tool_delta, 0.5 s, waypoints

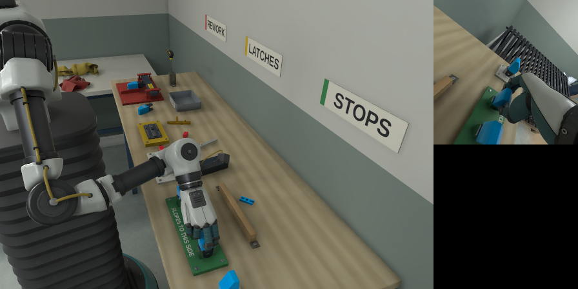R -14 637 585, 4 100 -2, 37 -4 -93, 24, tips 15 29 123, 24 67 125, 6 68 124, -10 43 56, -22 42 51. Base. Camera 710, 1 52 85, 100 -2 0

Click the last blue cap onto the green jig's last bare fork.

R499502494502498500485t504533486i497482494m500484495r500500500l500500500 B500500500
